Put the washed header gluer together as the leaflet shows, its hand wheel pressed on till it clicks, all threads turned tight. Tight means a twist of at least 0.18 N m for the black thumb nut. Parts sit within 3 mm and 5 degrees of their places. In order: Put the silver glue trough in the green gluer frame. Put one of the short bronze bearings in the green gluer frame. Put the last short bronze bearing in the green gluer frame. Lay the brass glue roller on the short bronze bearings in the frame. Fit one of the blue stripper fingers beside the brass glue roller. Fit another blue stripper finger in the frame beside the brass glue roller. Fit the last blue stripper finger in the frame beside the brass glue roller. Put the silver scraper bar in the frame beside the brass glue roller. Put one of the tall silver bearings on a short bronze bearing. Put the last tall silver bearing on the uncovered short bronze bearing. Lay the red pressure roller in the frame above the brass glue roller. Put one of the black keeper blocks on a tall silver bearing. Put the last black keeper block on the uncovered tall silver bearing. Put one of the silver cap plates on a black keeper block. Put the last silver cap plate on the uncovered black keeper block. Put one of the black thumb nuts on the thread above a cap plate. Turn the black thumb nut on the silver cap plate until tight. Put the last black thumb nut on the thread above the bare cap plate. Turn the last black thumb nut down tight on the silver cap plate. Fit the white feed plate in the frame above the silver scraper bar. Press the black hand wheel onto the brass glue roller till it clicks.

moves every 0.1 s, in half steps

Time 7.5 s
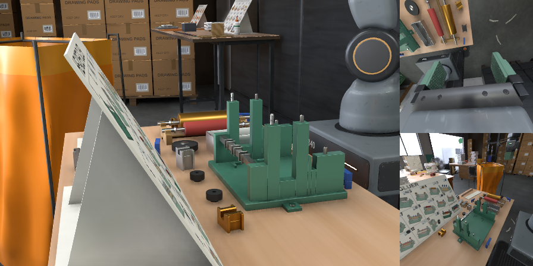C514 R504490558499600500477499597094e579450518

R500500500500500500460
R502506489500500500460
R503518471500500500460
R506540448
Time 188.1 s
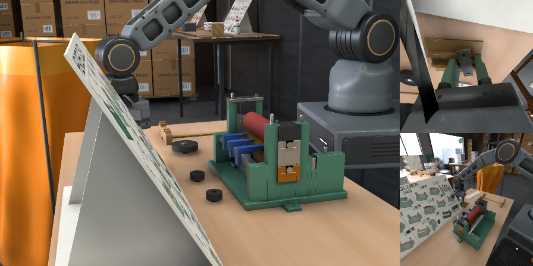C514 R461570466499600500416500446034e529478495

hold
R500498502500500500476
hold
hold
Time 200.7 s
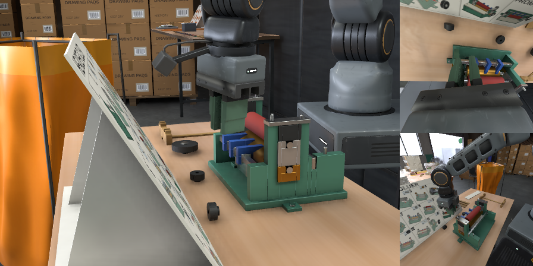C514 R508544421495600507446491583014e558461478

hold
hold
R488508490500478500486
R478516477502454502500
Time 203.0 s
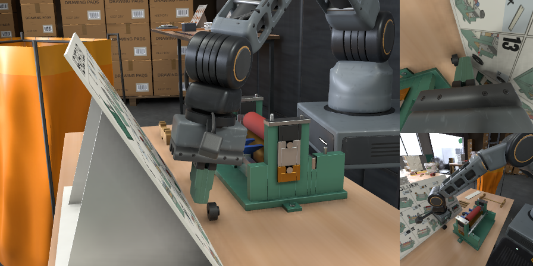C514 R497567407483599497403483483000e551477468

R502514502
R502510502
R504506501
R506502501
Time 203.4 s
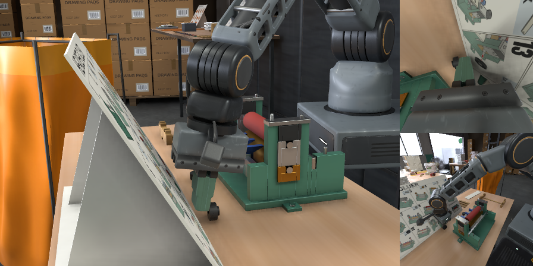C514 R498569408483599497403483483000e551478468

R508498501
R508496501
R508496501
R511496502
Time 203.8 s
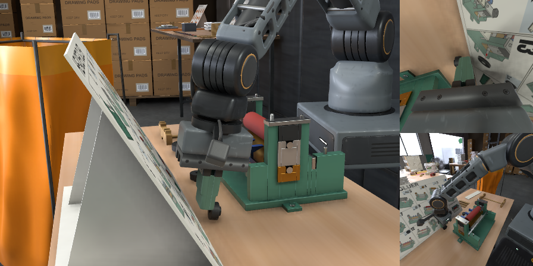C514 R499569408483598497403483483000e551477468

R511498502
R511498502
R508496501
R506492501
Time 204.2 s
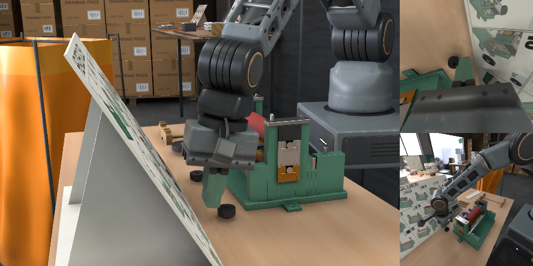C514 R501568408483598497403483483000e553475468

R504484501
R506478501
R506474501
R506476501
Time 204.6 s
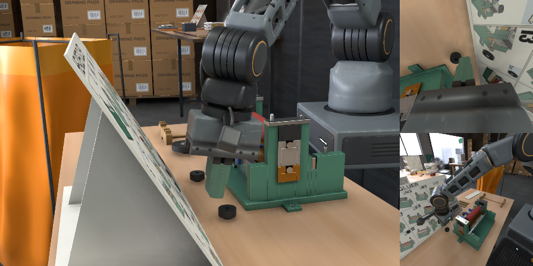C514 R503564408483598497403483483000e554472469

R504484501
hold
hold
hold
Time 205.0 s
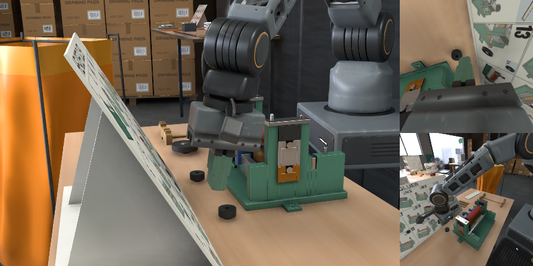C514 R503562408483598497403483483000e555471470

R500490502500532498540
R500482502499564494540
R502480502499578492540
R502484502499580492540
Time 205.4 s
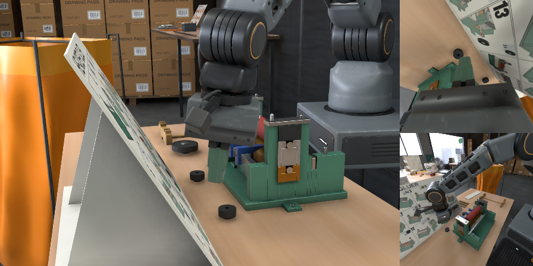C514 R504558409487599502404487527000e554472470

R502484502499580492540
R504486501497580492540
R506490501495580493540
R508494501495578495540
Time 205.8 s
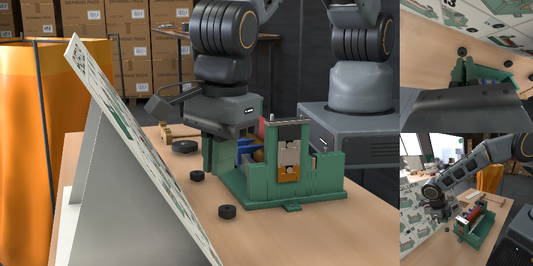C514 R505556409495600505435493576010e553473469

R508502501493578495538
R508512501491578495500
R508520501493572497500
R508524501494562499500
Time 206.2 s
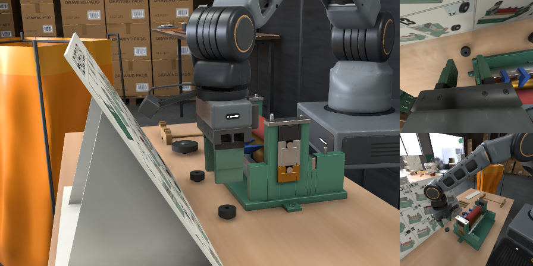C514 R506559409500600501483499599044e553473470

R508534501496538499500
R509538503
R504528501
R502510500
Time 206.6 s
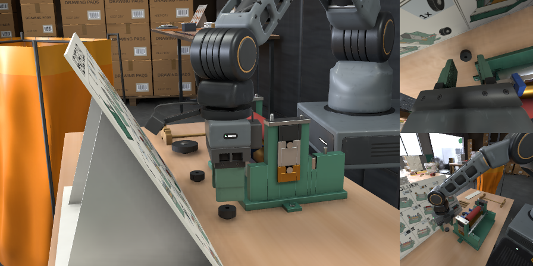C514 R508565409500600499494501600044e552475469

hold
hold
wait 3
R500510500
R498522498
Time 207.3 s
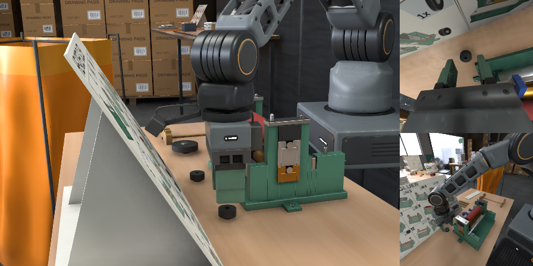C514 R508566409500600499494501600044e552475469

R498532498
R500532498500500502500
R500526500
R500516500
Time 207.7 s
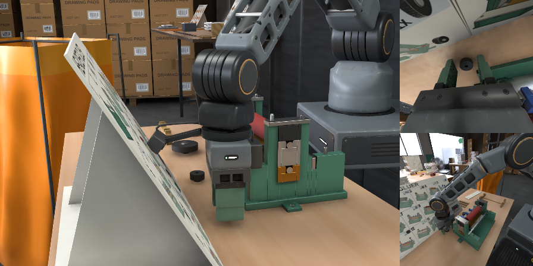C514 R507572409500600500494500600044e551478467

R500508500
hold
hold
R500500500500500500470
hold
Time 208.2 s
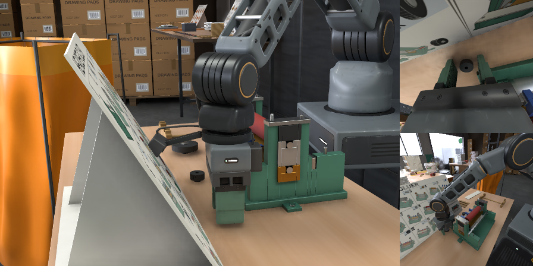C514 R507573409500600499494500600044e551479467

hold
hold
hold
hold
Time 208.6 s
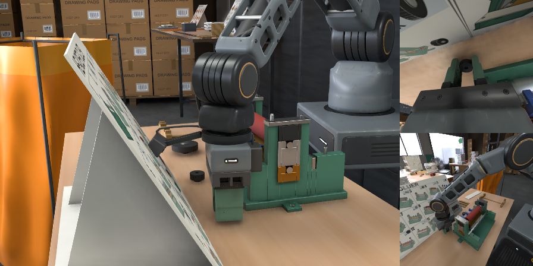C514 R507573409500600500494500600024e551479467

hold
hold
R500478502
R500456502
R501436506500498500500
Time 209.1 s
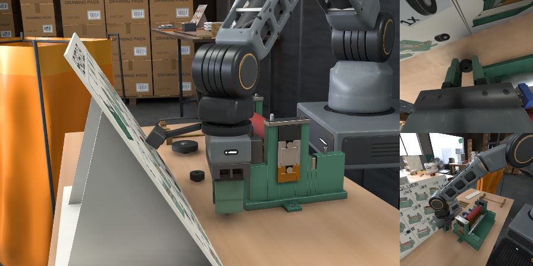C514 R507569409500600499494501600024e552476468

R504430510500490500500
R506434511500464500500
R506446511500438500500
R506458509500424500500
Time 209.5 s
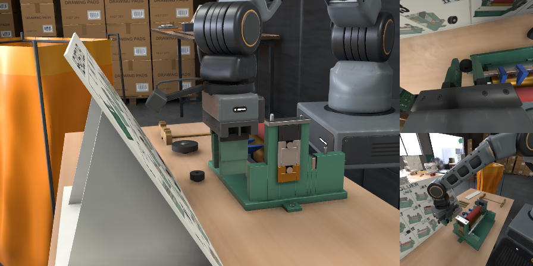C514 R508556411499600499470501595024e555469472

R506462509502422500500
R508464509500422500500
R507466507500422500500
R510468509500422500500
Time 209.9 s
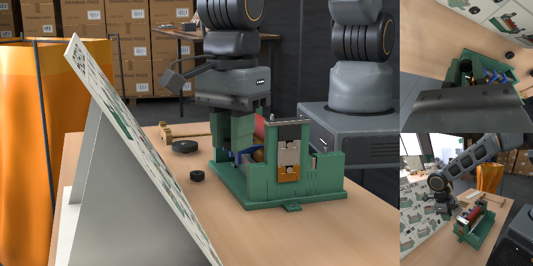C514 R510548413499600499423500563024e557464476

R510470509500422500500
R511468508500422500500
R514468510500422500500
R520466511500422500500
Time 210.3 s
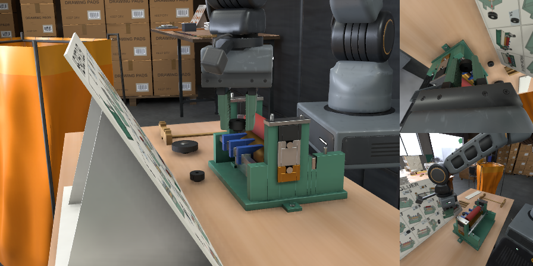C514 R512541415499600499401500511024e560460479

R527466514500426500500
R541468518500446500500
R552474520500468500500
R547490517500484500500
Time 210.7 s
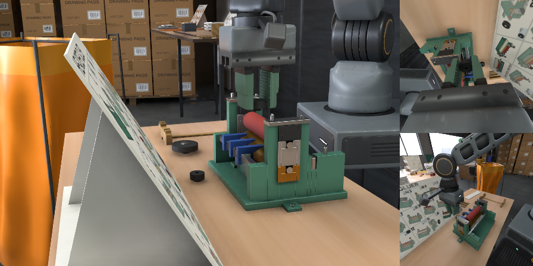C514 R521535419499600499404499471024e566454484

R532506511
R517510503
R506504501
hold
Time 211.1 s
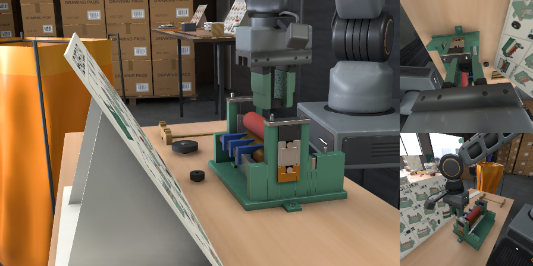C514 R525536420500600499405499468024e568452485

hold
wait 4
R500502500502500500500
R500506500
R500506498
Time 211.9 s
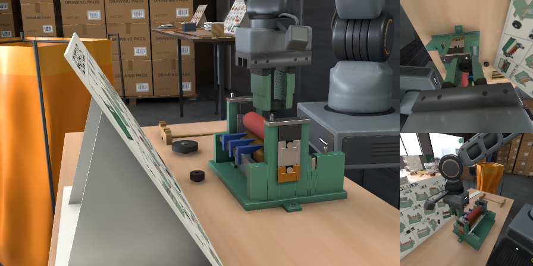C514 R525536420500600500405500468024e568453485

R500506500
R500504500
R500506500
R500506500
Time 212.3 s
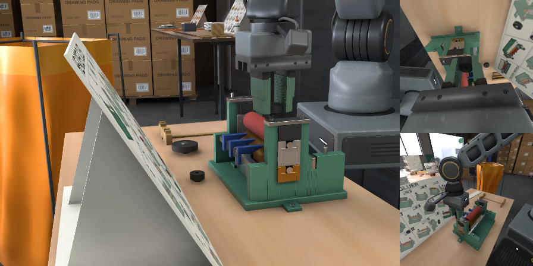C514 R525537420500600500405500468024e567453484

R500508500
R500508500
R500506500
hold
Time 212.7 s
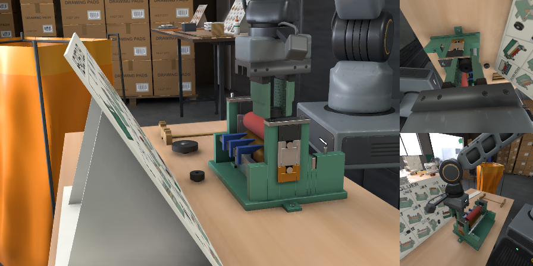C514 R525539420500600500405500468023e567453484

R500502500
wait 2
R500502500500526500500
R500502500500554500500
R500502500500580502500
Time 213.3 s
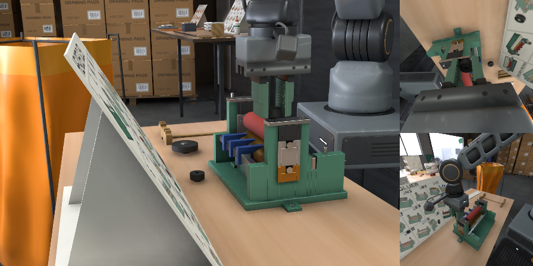C514 R525539420500600499401500486023e567453484

R500502500500596500500
R500502500500602500500
R500502500502602500500
R500502500500602500500
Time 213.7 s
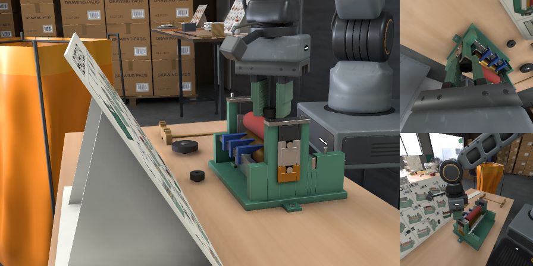C514 R525539420500600499416500555023e567453484

R500502500500602500500
R500502500500604500500
R500502500500604500500
R500502500502604500500
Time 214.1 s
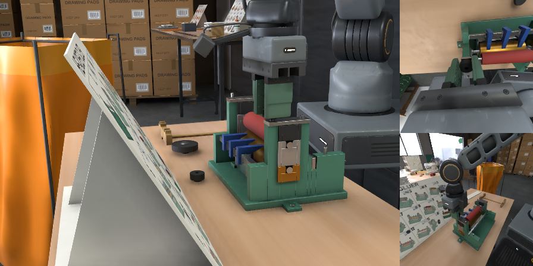C514 R525539420499600499477501597023e567453484

R500502500500602500500
R500502500500604500500
R500502500500604500500
R500502500500604500500
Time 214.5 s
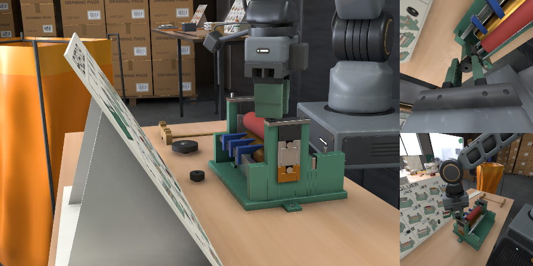C514 R525539420499600499550501587023e567453484

R500502500500602500500
R500502500500602500500
R500504500500602500500
R500504500500604500500
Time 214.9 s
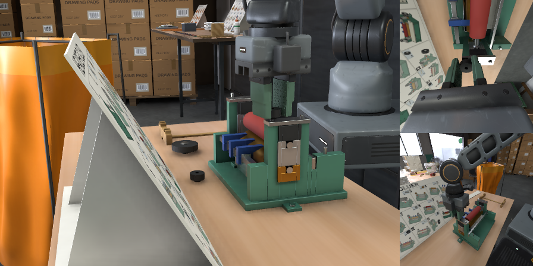C514 R525539420499600500596501529023e567453484

R500504500500602500500
R500504500500588500500
R500502500500566500500
R500502500500538500500
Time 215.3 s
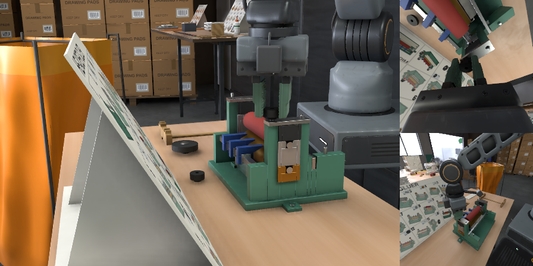C514 R525539420499600500594500467023e567453484

hold
hold
hold
R500500500500496500511
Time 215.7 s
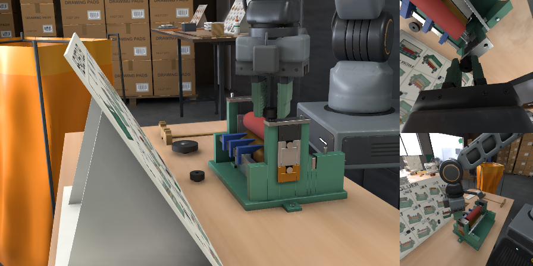C514 R525539420499600500592500461023e567453484

R500498498500490500500
R500498498500470500500
R500498498498446500500
R500500500500422500500
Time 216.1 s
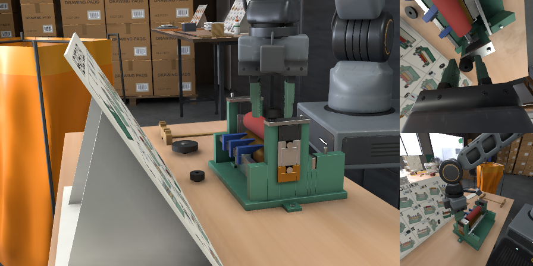C514 R525539420499600499599501489034e567453484

R500500502500404500500
R500500500500396500500
R500500500500394500500
R500500500500394500500
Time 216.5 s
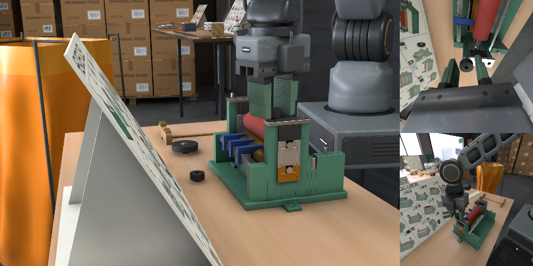C514 R525539420499600499580501560034e567453484

R500500500500394500500
R500500500500396500500
R500500500500394500500
R500500500502394500500
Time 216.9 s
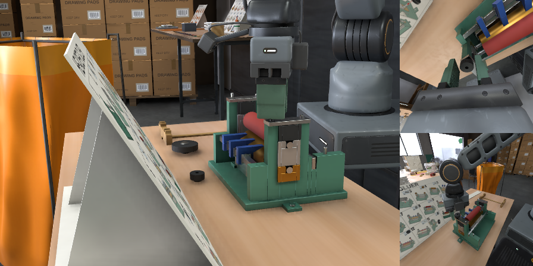C514 R525539420499600499515501599034e567453484

R500500502502394500500
R500500500500394500500
R500498500500396498500
R500498500500396500500
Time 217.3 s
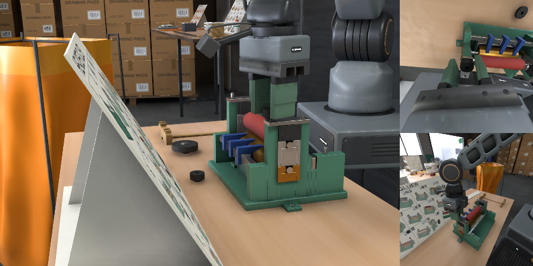C514 R525539420500600500442500581034e567453484

R500500500500394500500
R500500500500394500500
R500500500500394500500
R500500502500394500500
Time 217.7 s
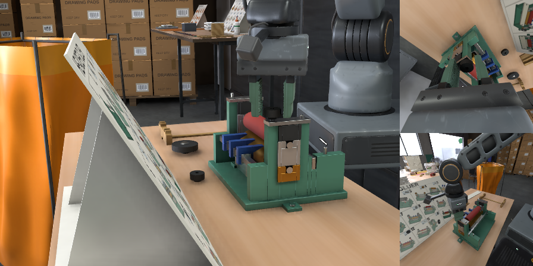C514 R525539420499600499401500517034e567453484

R500500502500394500500
R500500500500394500500
R500500500500394500500
R500500500500394500500
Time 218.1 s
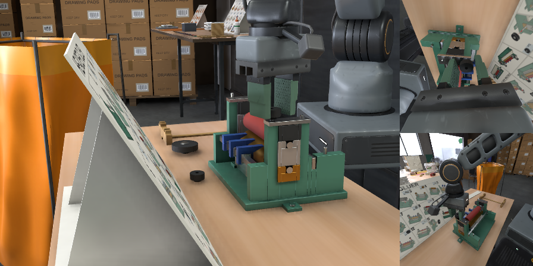C514 R525539420500600499418499443034e567453484

R500500500500396500500
R500500500500394500500
R500500500500394500500
R500500500500394500500
